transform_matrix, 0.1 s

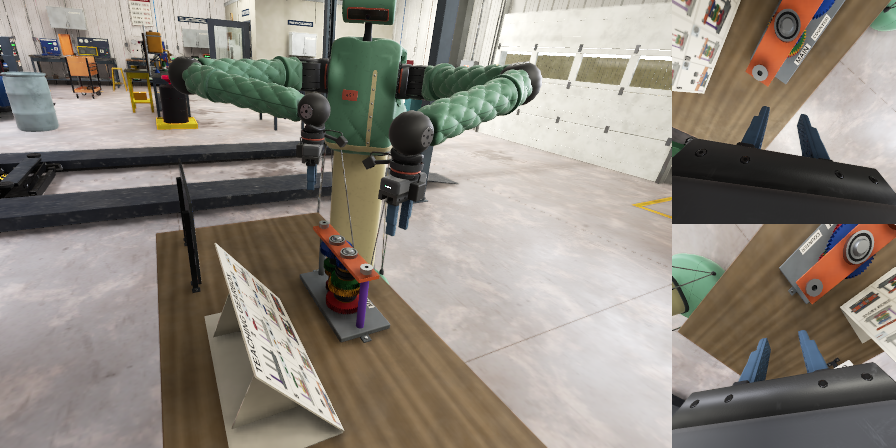R 726 -73 1042, 1 0 -100, 99 11 1, 41. L 969 179 1049, 1 0 -100, -83 56 0, 40. Base. Camera 1712 137 1395, -89 -12 -43, -16 99 6
right matrix: -0.106 0.994 0.006 0.726 0.994 0.106 0.001 -0.073 0.000 0.006 -1.000 1.042; gripper: 0.041
left matrix: -0.563 -0.827 0.006 0.969 -0.827 0.563 0.002 0.179 -0.005 -0.004 -1.000 1.049; gripper: 0.040
base: 0.000 0.000 0.000

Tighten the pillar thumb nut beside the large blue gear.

right matrix: -0.106 0.994 0.000 0.719 0.994 0.106 -0.001 -0.079 -0.001 0.000 -1.000 1.047
left matrix: -0.562 -0.827 0.003 0.969 -0.827 0.562 0.003 0.180 -0.004 0.000 -1.000 1.049
